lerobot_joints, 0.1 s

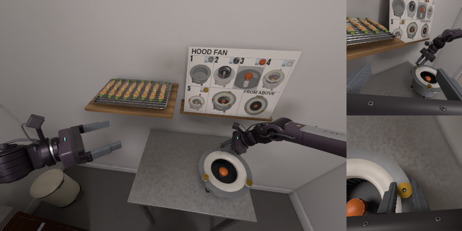R joints 90 61 -123 89 -29 23 -125, 531 -261 161, 21 54 -82, 93 -36 1, 23. L joints -19 34 45 141 -72 18 -111, 392 194 447, 56 -80 -22, -79 -60 14, 110. Torso joints 921. Base. Head 0 44. Camera 136 0 776, 72 0 -70, 0 -100 0
{"right_j1.pos": 90.3, "right_j2.pos": 61.3, "right_j3.pos": -122.5, "right_j4.pos": 88.8, "right_j5.pos": -29.4, "right_j6.pos": 22.7, "right_j7.pos": -125.4, "right_grip.pos": 21, "left_j1.pos": -19.2, "left_j2.pos": 34.1, "left_j3.pos": 45.3, "left_j4.pos": 140.9, "left_j5.pos": -71.6, "left_j6.pos": 18.1, "left_j7.pos": -110.6, "left_grip.pos": 100, "t1.pos": 920.6, "forward.pos": 0.0, "left.pos": 0.0, "turn_left.pos": 0.0, "pan.pos": 0.3, "tilt.pos": 44.0}

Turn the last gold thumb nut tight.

{"right_j1.pos": 87.6, "right_j2.pos": 66.0, "right_j3.pos": -119.5, "right_j4.pos": 96.1, "right_j5.pos": -26.4, "right_j6.pos": 10.4, "right_j7.pos": -113.5, "right_grip.pos": 0, "left_j1.pos": -19.1, "left_j2.pos": 34.2, "left_j3.pos": 45.1, "left_j4.pos": 140.8, "left_j5.pos": -71.5, "left_j6.pos": 17.9, "left_j7.pos": -110.6, "left_grip.pos": 100, "t1.pos": 920.5, "forward.pos": 0.1, "left.pos": 0.0, "turn_left.pos": 0.0, "pan.pos": 0.3, "tilt.pos": 44.0}
